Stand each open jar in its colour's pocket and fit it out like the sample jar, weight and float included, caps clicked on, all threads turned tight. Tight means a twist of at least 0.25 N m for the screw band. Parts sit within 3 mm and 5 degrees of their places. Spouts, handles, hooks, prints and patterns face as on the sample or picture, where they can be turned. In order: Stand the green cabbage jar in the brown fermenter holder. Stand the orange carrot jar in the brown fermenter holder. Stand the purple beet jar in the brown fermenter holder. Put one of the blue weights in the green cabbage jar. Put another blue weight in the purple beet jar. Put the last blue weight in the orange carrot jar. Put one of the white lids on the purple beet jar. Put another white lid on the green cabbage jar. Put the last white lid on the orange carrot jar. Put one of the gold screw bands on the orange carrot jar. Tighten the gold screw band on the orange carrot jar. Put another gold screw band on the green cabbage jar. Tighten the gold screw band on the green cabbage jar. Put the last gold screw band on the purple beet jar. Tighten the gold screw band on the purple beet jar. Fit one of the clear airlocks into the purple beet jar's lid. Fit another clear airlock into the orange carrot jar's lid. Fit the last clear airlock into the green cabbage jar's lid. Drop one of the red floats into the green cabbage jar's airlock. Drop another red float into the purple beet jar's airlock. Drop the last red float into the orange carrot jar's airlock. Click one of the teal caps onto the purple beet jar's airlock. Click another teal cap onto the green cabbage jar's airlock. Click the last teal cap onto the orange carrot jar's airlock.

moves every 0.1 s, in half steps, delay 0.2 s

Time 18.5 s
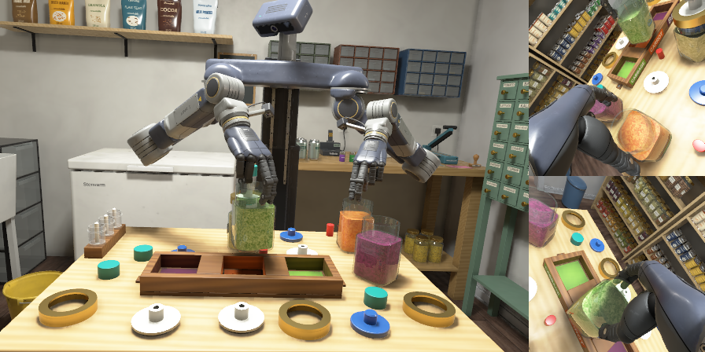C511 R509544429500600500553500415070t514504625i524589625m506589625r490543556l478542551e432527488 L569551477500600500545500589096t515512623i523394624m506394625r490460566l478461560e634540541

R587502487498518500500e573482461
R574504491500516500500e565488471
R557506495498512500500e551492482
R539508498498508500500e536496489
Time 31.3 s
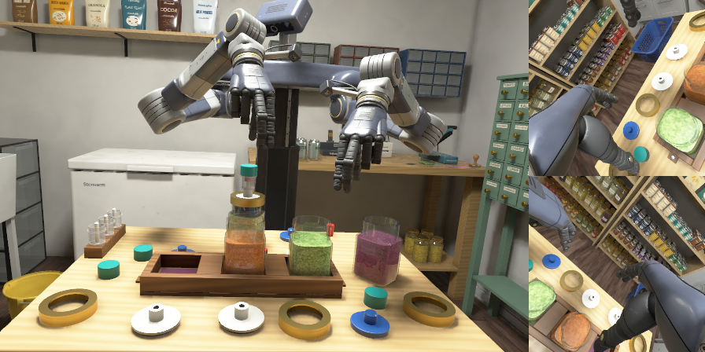C511 R508517420500600499527499404096t515487623i524606624m507606626r490540566l479539560e443507477 L554528412500600500545500589096t515509624i524398626m506398626r490460566l479461559e612510489

R583542539500482500500e538520492 L595474486e526484516
R582542535500484500500e540516492 L587478489e521480511
R582540533500484498500e544516492 L573484489500500500500e515484508
R585542529500484498500 L554494492
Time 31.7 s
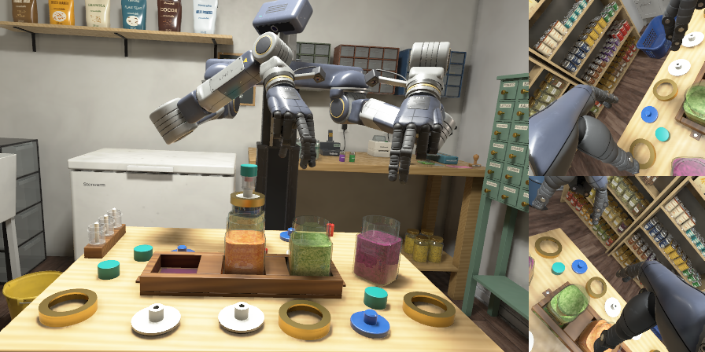C511 R527526428499600499539499408096t515487623i524606624m507606626r490540566l479539560e451512475 L575522409500600500545500589096t515509624i524398626m506398626r490460566l479461559e618507493

R583542525500484500500 L535500495
R584542523500482500500 L518500499
R584544521500482500500
R584544519500484498500e554512502
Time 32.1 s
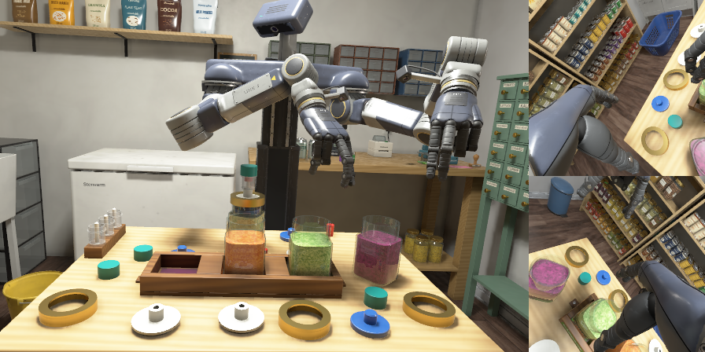C511 R544534433500600500549500413096t515487623i524606624m507606626r490540566l479539560e463516474 L584522407500600500545500589096t515509624i524398626m506398626r490460566l479461559e620506494

R582544517500484498500e552508504
R573540513498486500500e550508506
R559536511498488500500e543508507
R541530508500490498500
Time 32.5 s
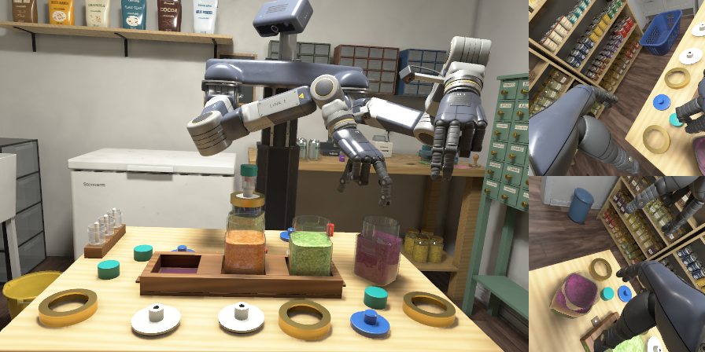C511 R563544436500600500559500420096t515487623i524606624m507606626r490540566l479539560e475517475 L584522407500600500545500589096t515509624i524398626m506398626r490460566l479461559e620506494

R525522506500494498500
R510510503
hold
R498498502
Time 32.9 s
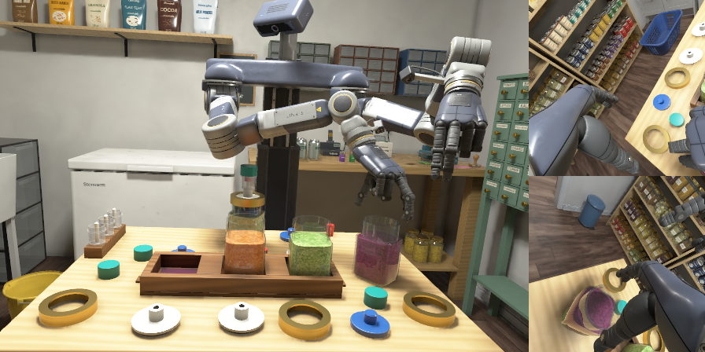C511 R571551437500600500564500423096t515487623i524606624m507606626r490540566l479539560e480519476 L584522407500600500545500589096t515509624i524398626m506398626r490460566l479461559e620506494

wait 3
R496498499 L496498501
R494498499 L494498501
hold
hold
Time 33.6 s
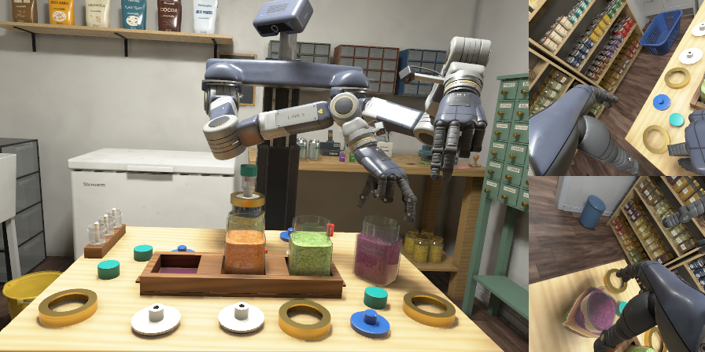C511 R571551437500600500564500423096t515487623i524606624m507606626r490540566l479539560e480519476 L584522407500600500545500589096t515509624i524398626m506398626r490460566l479461559e620506494

hold
R497522504t500505501i500495501m500495500 L497498504t500493501i500505500m500506500
R495544505500498500500 Lt500487501i500510500m500511500
R495548505t500505501i500494501m500496500 Lt500488500i500510500m500511500
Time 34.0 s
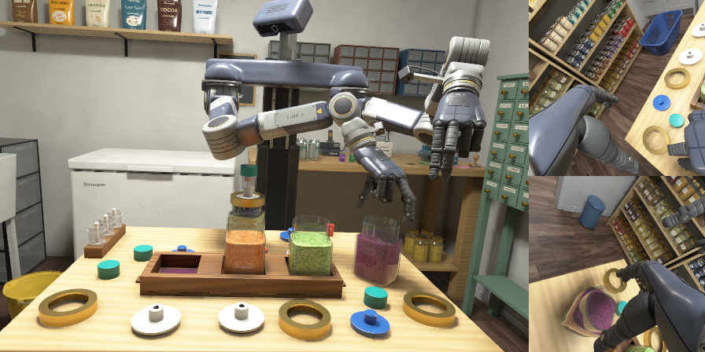C511 R571551437500600500564500423096t515488623i524605624m507606626r490540566l479539560e479520476 L584522407500600500545500589095t515509624i524398626m506398626r490460566l479461559e620506494

R497538504t500507501i500495500m500496500 Lt500491499i500509499m500511499
R498522502t500506500i500495500m500495500 Lt500492499i500510499m500512499
Rt500505500i500496500 Lt500489500i500511500m500512500
Rt500504500i500496500m500495500 Lt500488500i500512500m500510500
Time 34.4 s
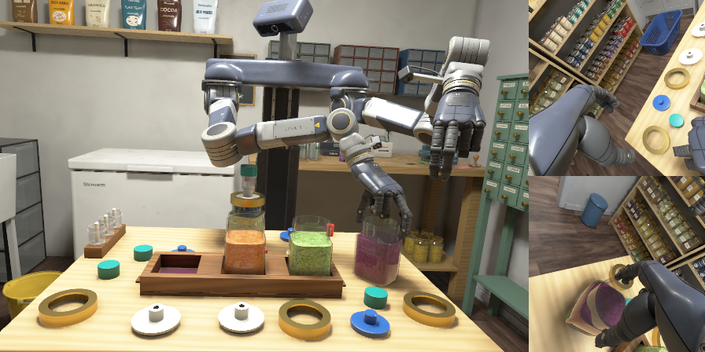C511 R571561437500600500565500424087t515496625i524597626m507600625r490540566l479539560e478525478 L584522407500600500545500589066t515494624i523412625m506413625r490460566l479461559e620506494

Rt500505500i500496500m500495500 Lt501485499i500508500m500506499r500500499l500499499
Rt500505500i500496500m500495500 Lt500501500i500502500m500502500r500500501l500499500
Rt500499500i500496500m500495500 Lt500496500i500504500m500503500r500500501
Rt500499500i500501500m500495500 Lt502475493i499515497m500514496r500500498l500500499
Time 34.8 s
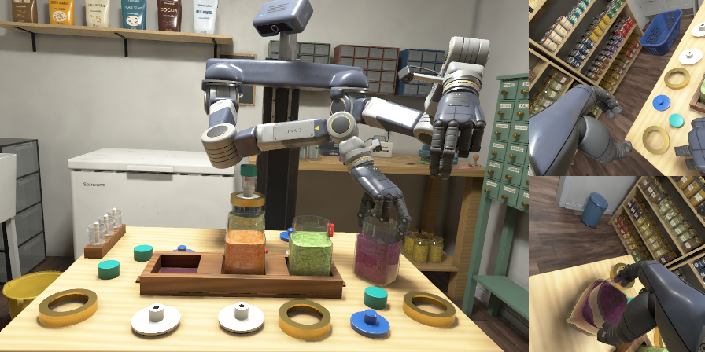C511 R571561437500600500565500424076t515501624i524592625m506593625r490540566l479539560e478525478 L584522407500600500545500589040t516479624i523425625m506425625r490460566l479461559e620506494

Rt500501500i499500500m500500499 Lt500499500i500501500m501500500r500500499l500501501
Rt501528499i499488500m500489499r500500498l500500499 Lr500500501
Rt503552490i498474498m499476495r500500497l500500497 Lr500500501
Rt506568477i498464495m499466491 Lt499506501m500498501
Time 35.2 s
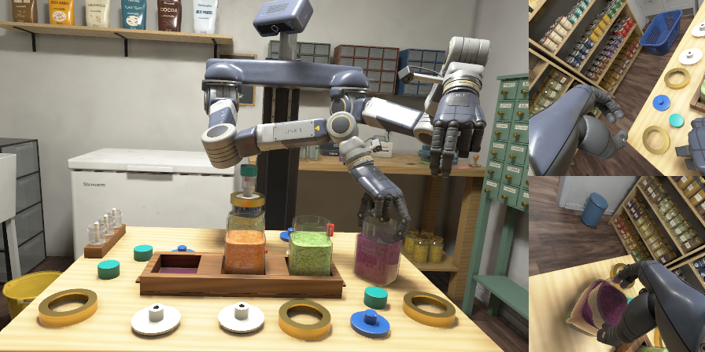C511 R571561437500600500565500424075t515501624i523591625m506591625r490540566l479539560e478525478 L584522407500600500545500589025t516471623i523431625m506430624r490460565l479461559e620506494

Rr500500497l501500497
Rt506566475i497463494m499465490r500500497
Rl501501498
Rr500500497l500500498
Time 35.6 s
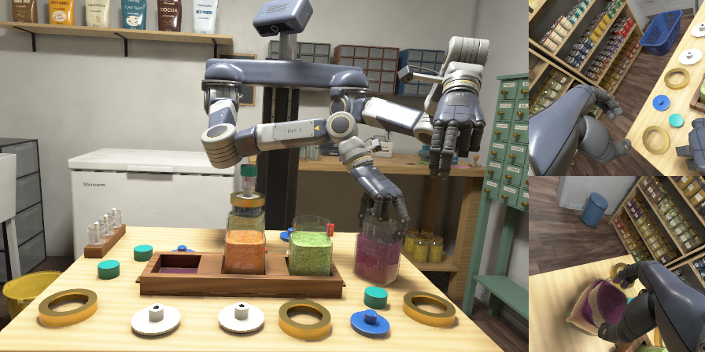C511 R571561438500600500565500424070t515504625i524590625m506589625r491540562l479539556e478525478 L584522407500600500545500589040t515481625i523426625m507426625r490460566l478461560e620506494

hold
R496496499r499500497l500500498
R496486499
R496472499
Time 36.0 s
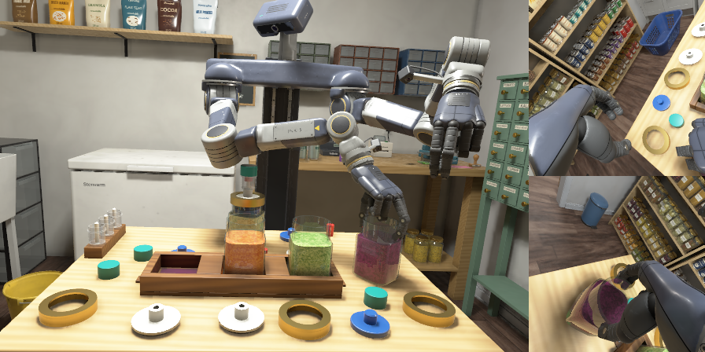C511 R571561438500600500565500424070t516504625i523590625m505589625r490540559l479540553e478525478 L584522407500600500545500589040t515481625i523426625m507426625r490460566l478461560e620506494

R498450502498504500500r500501499l500501499e503472490
R495432505498506500500e504462486
R486406502500508500500e502454486
R476390498500512498500t505566474m501465490r500501499l500501499e502448486
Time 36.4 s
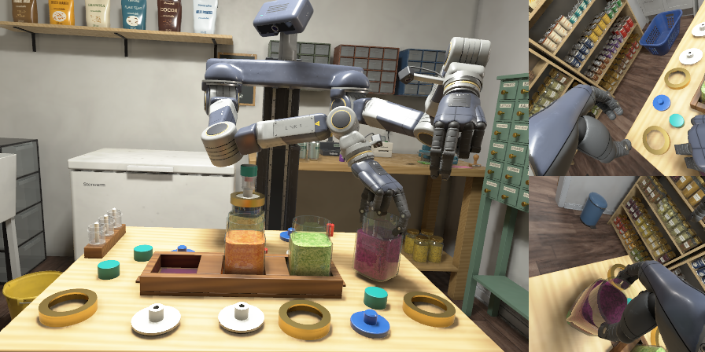C511 R570555437500600500563500423070t515504625i523590625m505589625r490540557l478541552e479520476 L584522407500600500545500589040t515481625i523426625m507426625r490460566l478461560e620506494

R462388496500512500500e490450488
R450398496500512500500e481454489
R438404493500514500500r500502499e475456490
R430410491500514500500e465460493
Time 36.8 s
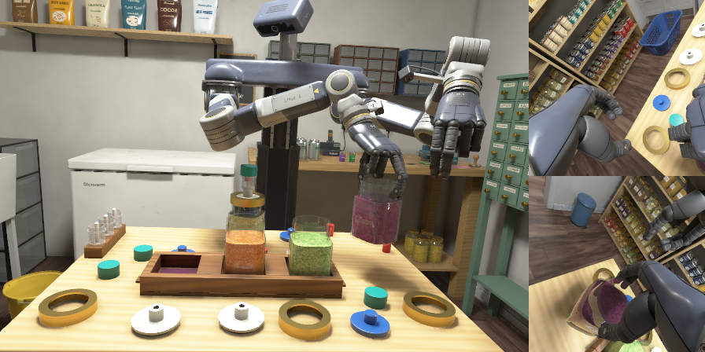C511 R563531436500600500556500417070t514504625i523590625m506590625r490541556l478542551e476510473 L584522407500600500545500589040t515481625i523426625m507426625r490460566l478461560e620506494

R421418490500512500500e458462494
R414428491500512500500e452468497
R407438488500512500500e445474500
R403446487500512500500e441480503
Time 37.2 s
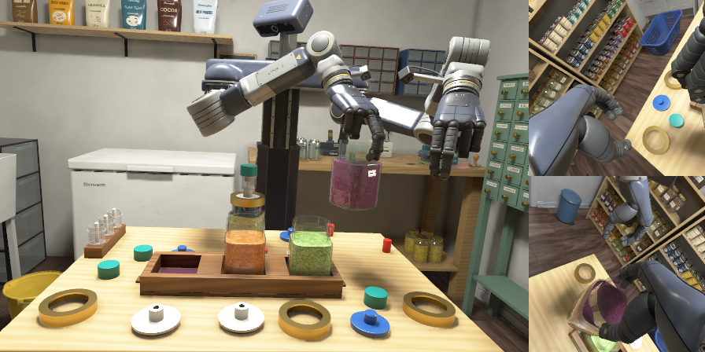C511 R546514433500600500547500412070t514504625i523590625m506590625r490543556l478542551e467502472 L584522407500600500545500589040t515481625i523426625m507426625r490460566l478461560e620506494

R399456487500512502500
R395464486500512502500
R393472486500514500500
R393482488500514500500e433504518
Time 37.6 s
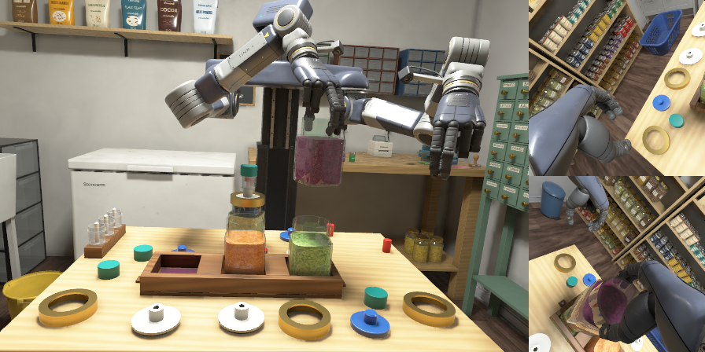C511 R524505430500600500539500408070t514504625i523590625m506590625r490543556l478542551e453500473 L584522407500600500545500589040t515481625i523426625m507426625r490460566l478461560e620506494

R393494488500512500500e430510524
R393502486500512500500e438518525
R395516486500512500500e437528531
R397528486502512502500e438534535
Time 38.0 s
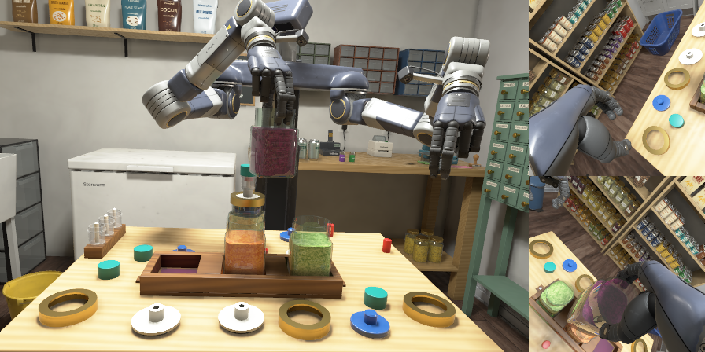C511 R503504427500600499530499405070t513504625i523590625m506590625r490543556l478542551e438502478 L583522407500600500545500589040t515481625i523426625m507426625r490460566l478461560e620506494

R403538487502514502500e446536536
R411550488500514500500t508566474
R421562490500512500500
R430572493500512502500
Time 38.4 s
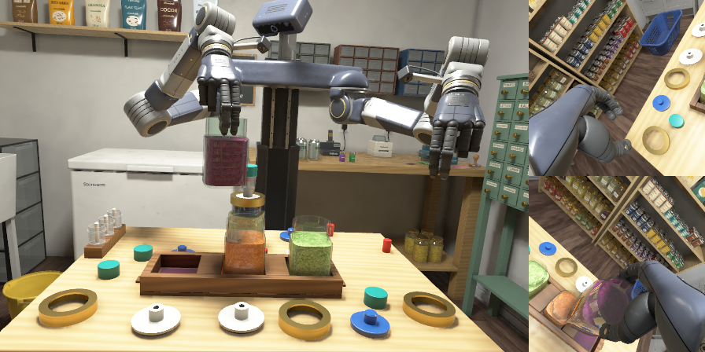C511 R479514423500600500519500402070t514505625i523590625m506590625r490543556l478542551e426511487 L583522407500600500545500589040t515481625i523426625m507426625r490460566l478461560e620506494

R444584496500512502500
R458590496500512500500e483560542
R474582498498512500500e490552537
R486570500498510500500e500544528
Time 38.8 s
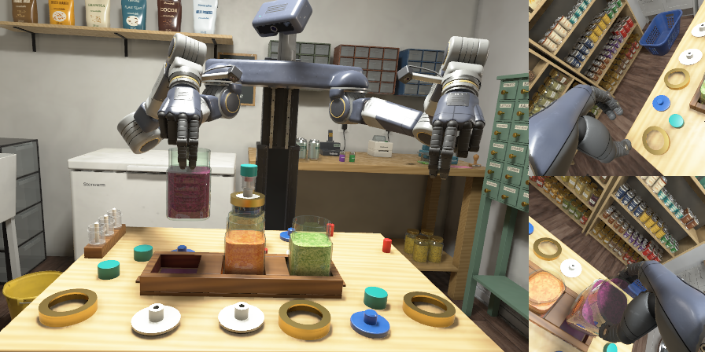C511 R466533421500600500510500401070t514504624i523590625m506589625r490543556l478542551e420525496 L583522407500600500545500589040t515481625i523426625m507426625r490460566l478461560e620506494

R495552503500506500500e503532519
R499534504500504500500e504522511
R500514502e503510505
R502500502500502502500e502500498
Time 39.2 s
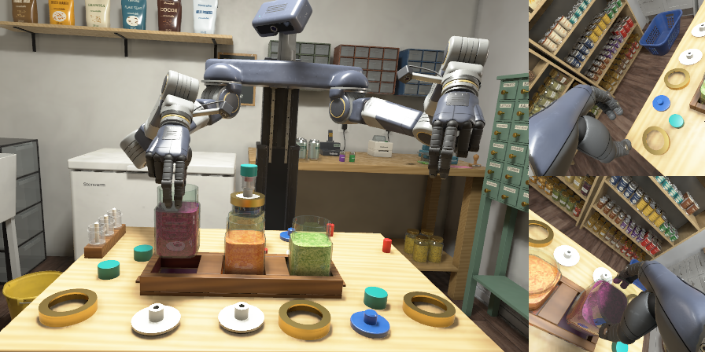C511 R463547421500600500505500400070t514504625i523590625m506590625r490543556l478542551e420534502 L583522407500600500545500589040t515481625i523426625m507426625r490460566l478461560e620506494

Re501496496
R501492504500500500500
hold
R501500504
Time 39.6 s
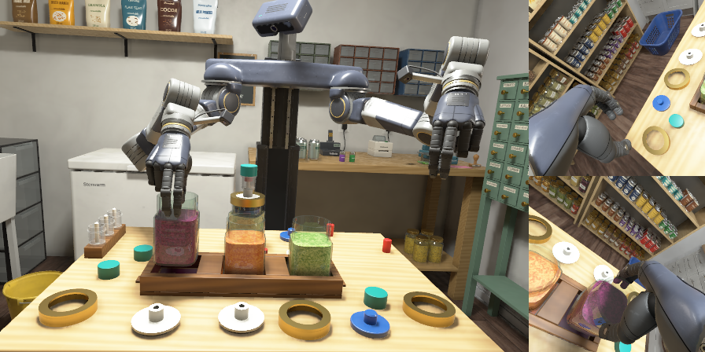C511 R463548420500600500504500400070t514504625i523590625m506590625r490543556l478542551e420534502 L583522407500600500545500589040t515481625i523426625m507426625r490460566l478461560e620506494

R503512507
R503522507
R501526504
R499530504t509566474i497463493
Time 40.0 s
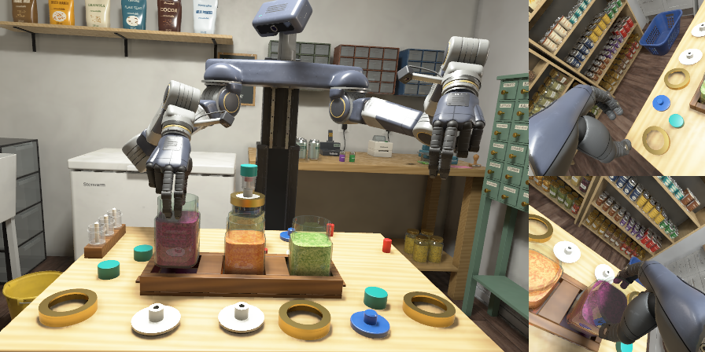C511 R464551421500600500504500400070t514504625i523590625m506590625r490543556l478542551e421536504 L583522407500600500545500589040t515481625i523426625m507426625r490460566l478461560e620506494

R501530504500498498500
R502520502
R502510502
hold
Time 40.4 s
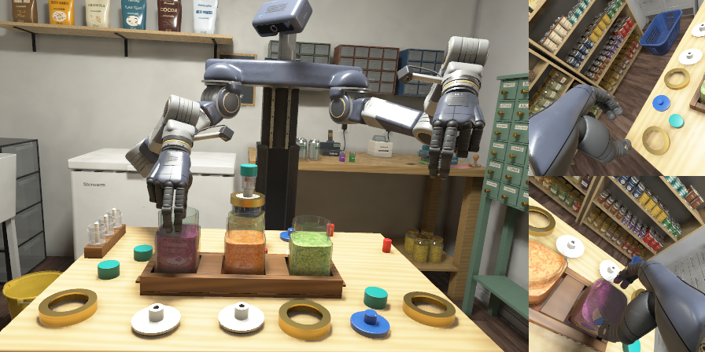C511 R464559421501600500505500400070t517504624i523590625m506589625r490543556l478542551e422540507 L583522407500600500545500589040t515481625i523426625m507426625r490460566l478461560e620506494

hold
Rt505566475m500466491
hold
R502500502t503553487i499472497m500474495 L498502502
R502498502t501519499i500490500m500491499 L487514494
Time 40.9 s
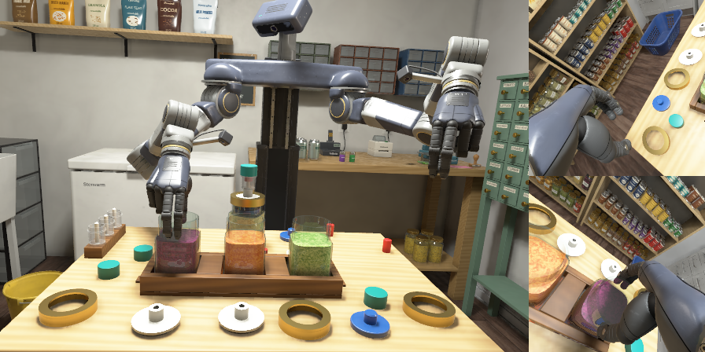C511 R464559421501600500505500400070t517504624i523590625m506589625r490543556l478542551e422541507 L583522407500600500545500589040t515481625i523426625m507426625r490460566l478461560e620506494

R502496502t501499500i500501500m500501500 L474530486498500502500
Rt501498500i499502500m500502500 L463556476495500503500
Rt501498500i499503500m500503500 L454576473493500503500
R502494502t501498500i500504500m500504500 L452584472493500503500
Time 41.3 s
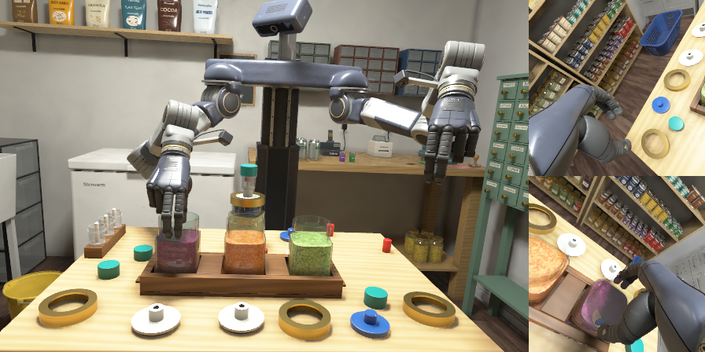C511 R464559421501600500505500400074t516501624i523591625m505590625r490543556l478542551e422541507 L579527404499600499545501589040t515481625i523426625m507426625r490460566l478461560e617510493

R499490504t499489499i501511500m500511500r500498504l501498502 L452584472493500503500e471542493
R499478504i501509500l501498505e493484491 L454584473493500503500e471536493
R500466502t499494500m501506500r500498507l500499504 L455586475493500503500e467536493
R500460502t499500501l500499502 L455586475493500503500
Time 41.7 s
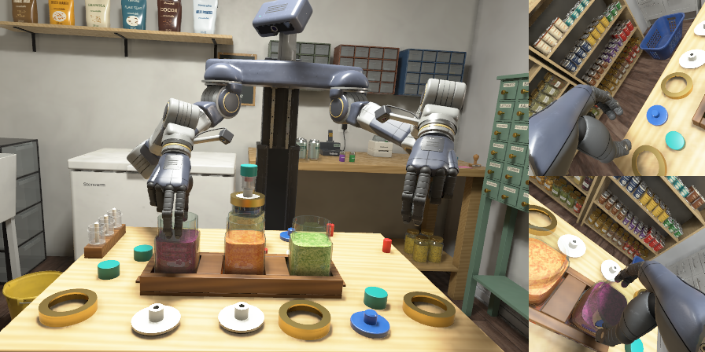C511 R464556421501600500505500400095t516491623i523602625m505601625r490541559l479540553e421539506 L567548396497600494545507589040t515481625i523426625m507426625r490460566l478461560e610520491

R502452502r500500504l500500502 L457586475493500503500
R504428503498492500500r500500502 L463576480493500503500
R511404506496484499500r500500502l500500502 L470564483494500501500
R522396514496482499500l500500502e493440467 L479548489496500501500
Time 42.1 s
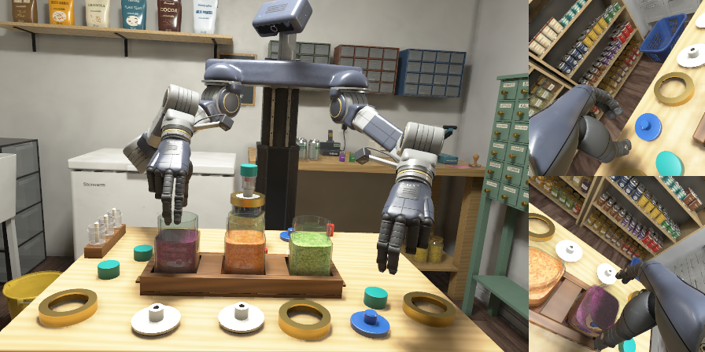C511 R464548421501600500505500400096t515491624i523603625m506602625r490541564l478539556e420533502 L558565391495599491545510589040t515481625i523426625m507426625r490460566l478461560e602528490

R534400517498482500500r500500501 L488534496496500501500
R553412524498482498500l501500502 L496516501
R570426531498480498500 L500504502
R583450537496480499500
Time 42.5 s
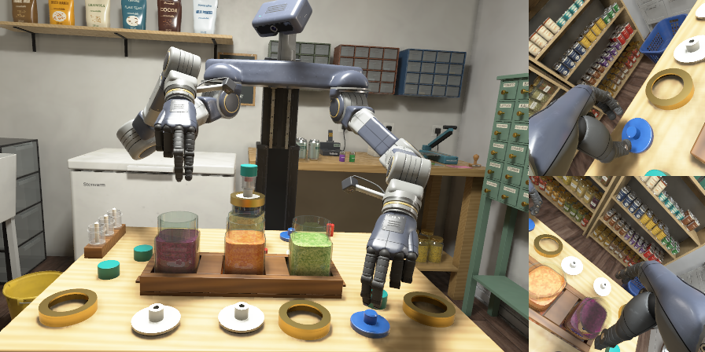C511 R471524424502600497521497402096t515491624i523603625m506602625r490540566l478539559e420521494 L554575388494599488545514588040t515481625i523426625m507426625r490460566l478461560e598531490

R590474544496482499500e531482470
R589502550498482498500e525502482
R581530553498482498500e521524493
R553560553496482497500e508552515
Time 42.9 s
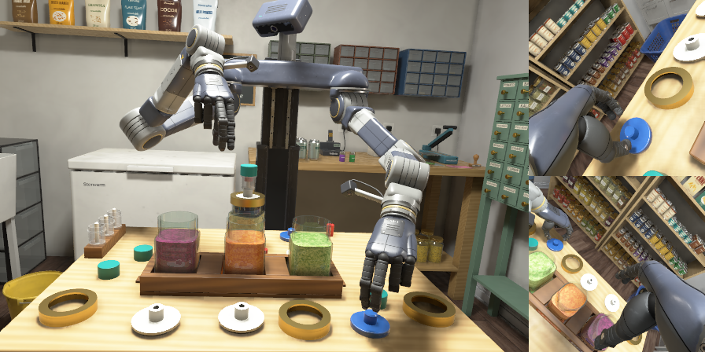C511 R490517433503600495535494406096t515491624i523603625m506602625r490540566l479539560e426517488 L554575388494599488545514588040t515481625i523426625m507426625r490460566l478461560e598531490

R519580549496480497500e489574543
R482588542498480498500e473584569
R455588532498482498500e468584588
R440584525498482498500e473578599
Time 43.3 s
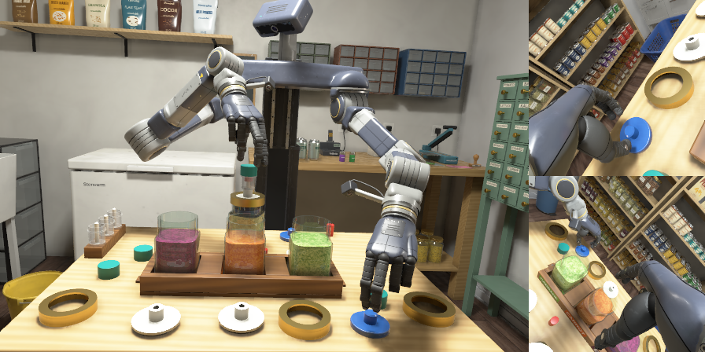C511 R497531442505600494547492412096t515491624i523603625m506602625r490540566l479539560e424532497 L554575388494599488545514588040t515481625i523426625m507426625r490460566l478461560e598531490

R432578520496480499500e480570604
R427574515496480499500e489560601
R423572513498482498500e498548593
R422572508498482500500e506538582
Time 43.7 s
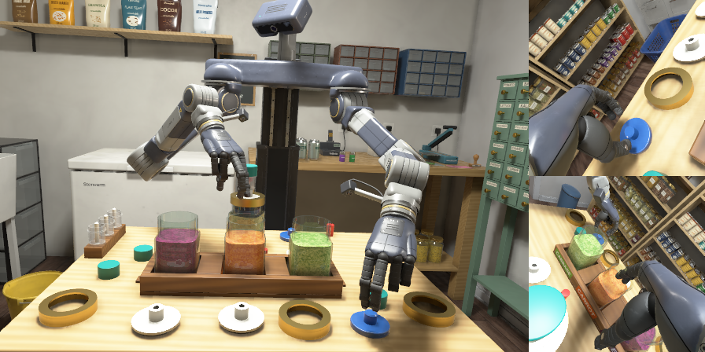C511 R483550447507599492559489420096t515491624i523603625m506602625r490540566l479539560e420548520 L554575388494599488545514588040t515481625i523426625m507426625r490460566l478461560e598531490

R424570509496482499500e510530568
R434564508498484500500
R445556506498486500500
R463544504498488502500
